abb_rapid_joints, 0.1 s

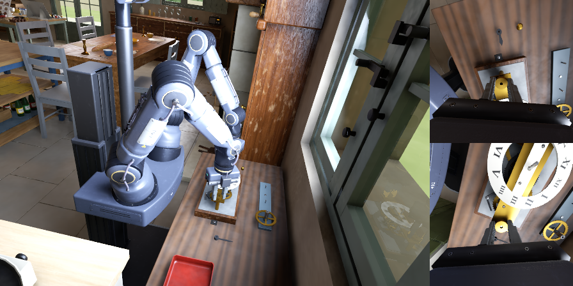R joints -16 30 9 120 -33 44 -68, 360 -89 101, 0 0 -100, 88 48 0, 26. L joints -39 27 -29 123 -11 38 94, 360 144 102, 0 0 -100, 95 -30 0, 26. Torso joints 465. Base. Camera 404 -833 750, -10 86 -50, 98 18 12
T_ROB_R: MoveAbsJ [-15.9,29.6,8.7,119.9,-33.0,44.3,-68.2], vmax, fine, tool0;
T_ROB_R: g_MoveTo 25.8;
T_ROB_L: MoveAbsJ [-39.3,27.1,-29.2,122.9,-11.2,38.0,94.2], vmax, fine, tool0;
T_ROB_L: g_MoveTo 25.6;
Set_torso [465.1];
Set_base [0.0,0.0,0.0];

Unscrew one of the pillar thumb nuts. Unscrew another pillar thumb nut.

T_ROB_R: MoveAbsJ [-10.3,29.9,15.5,120.2,-37.3,45.7,-93.7], vmax, fine, tool0;
T_ROB_R: g_MoveTo 0.0;
T_ROB_L: MoveAbsJ [-45.4,29.0,-36.9,122.8,-4.5,37.6,117.2], vmax, fine, tool0;
T_ROB_L: g_MoveTo 0.0;
Set_base [0.1,-0.1,0.0];
